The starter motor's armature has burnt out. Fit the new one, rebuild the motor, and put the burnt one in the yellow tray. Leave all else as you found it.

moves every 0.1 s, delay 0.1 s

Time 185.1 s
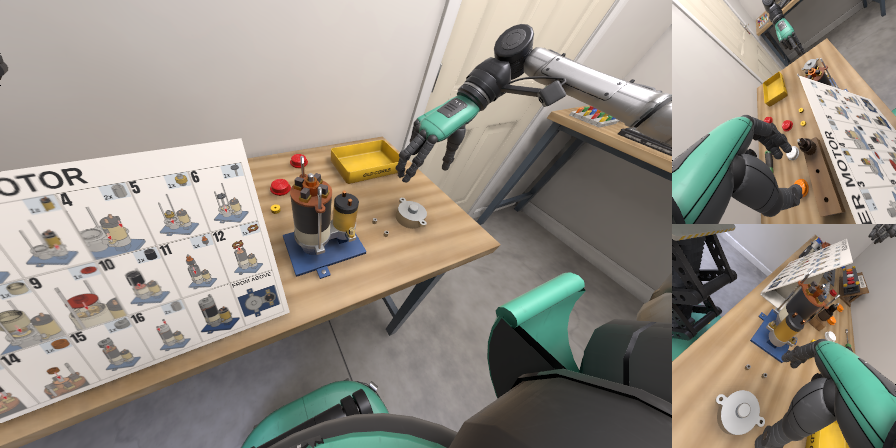C548 R557570350499600500408499461096t515491624i524602626m506602625r490540566l479539560e616527289 L414520307500600500416500446041t515481624i524425626m506425626r490460566l479461559e387520229

R504542501
R502535500e500502501
R501528500500501500500e500501501
R500515500e500500501
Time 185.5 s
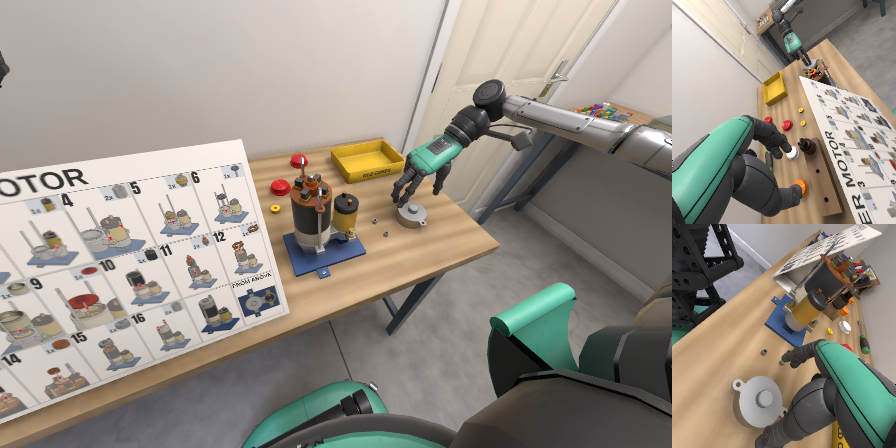C548 R558586350498600500408498461096t515491624i524602626m506602625r490540566l479539560e616529289 L414520307500600500416500446041t515481624i524425626m506425626r490460566l479461559e387520229

R500505499500500500500
hold
hold
R500506499
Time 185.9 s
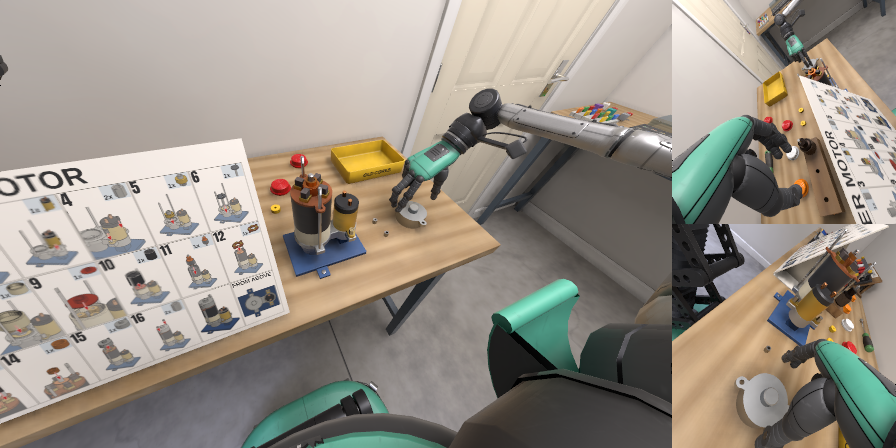C548 R558587350498600500408498461096t515491624i524602626m506602625r490540566l479539560e616529289 L414520307500600500416500446041t515481624i524425626m506425626r490460566l479461559e387520229

R501513499
R501516500
R500515500
R500515500
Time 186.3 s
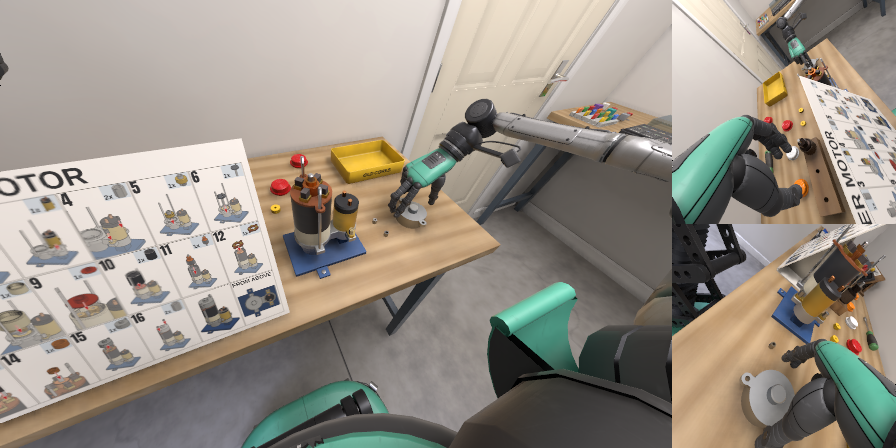C548 R558593350498600499408498461096t515491624i524602626m506602625r490540566l479539560e615530290 L414520307500600500416500446041t515481624i524425626m506425626r490460566l479461559e387520229

R500514499
R500509500
R500503500
hold
